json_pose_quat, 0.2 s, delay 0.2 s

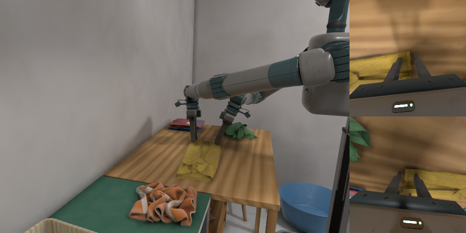R 502 -171 785, 36 7 -93, -8 100 4, 45. L 628 -162 786, -10 7 -99, 7 -99 -8, 45. Base. Camera 335 1186 1254, 28 -93 -24, -96 -29 1
{"right": {"position": [0.502, -0.171, 0.785], "rotation": [0.183, -0.036, 0.982, 0.027], "gripper": 0.045}, "left": {"position": [0.628, -0.162, 0.786], "rotation": [0.036, -0.997, -0.037, 0.051], "gripper": 0.045}, "base": [0.000, 0.000, 0.000]}

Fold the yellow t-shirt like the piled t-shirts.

{"right": {"position": [0.502, -0.171, 0.783]}, "left": {"position": [0.627, -0.162, 0.783]}}
